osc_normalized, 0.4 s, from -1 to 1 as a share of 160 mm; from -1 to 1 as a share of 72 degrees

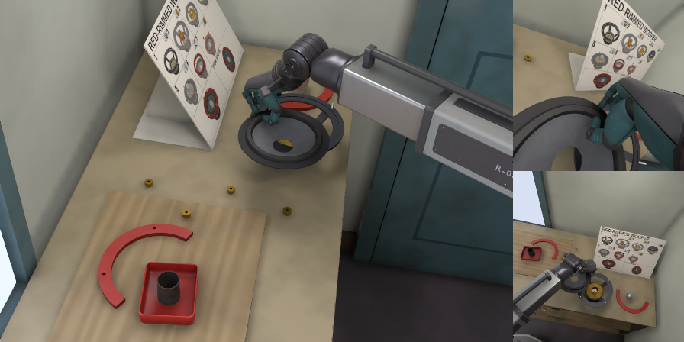R 732 -233 146, -8 3 -100, 86 -50 -8, 5, tips 18 29 105, 18 65 105, 7 33 71, -7 29 64, -17 31 57. Base. Camera 383 818 1059, 23 -68 -70, -92 -37 7

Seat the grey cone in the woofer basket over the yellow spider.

[0.109, -0.385, -0.046, 0.010, 0.002, 0.461, 1.00, 0.000, 0.000, 0.000, 0.000, 0.000, 0.000, 0.000, 0.000, 0.000, 0.000, 0.000, 0.000, 0.000, 0.000, 0.000, 0.000, 0.000, 0.000]
